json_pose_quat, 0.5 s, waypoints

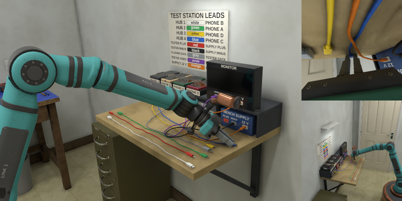R 884 -304 15, 38 -66 -64, 87 50 0, 11. Camera 67 -878 535, 59 74 -33, 77 -64 -7
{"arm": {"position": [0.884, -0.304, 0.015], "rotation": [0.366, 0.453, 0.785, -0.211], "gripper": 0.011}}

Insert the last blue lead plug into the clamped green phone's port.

{"arm": {"position": [0.870, -0.289, 0.054], "rotation": [0.363, 0.453, 0.786, -0.212], "gripper": 0.000}}
